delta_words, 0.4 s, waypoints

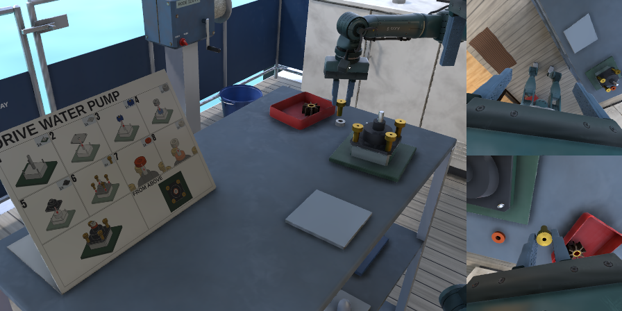R 303 546 1169, 0 100 1, -100 0 10, 26. L 334 242 614, 0 100 0, -9 0 100, 110. Base. Camera 1510, 0 53 85, 100 -1 0

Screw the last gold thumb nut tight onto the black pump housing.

R right 21 up 43 near 25 ccw 48 close 26 L right 0 B500500500
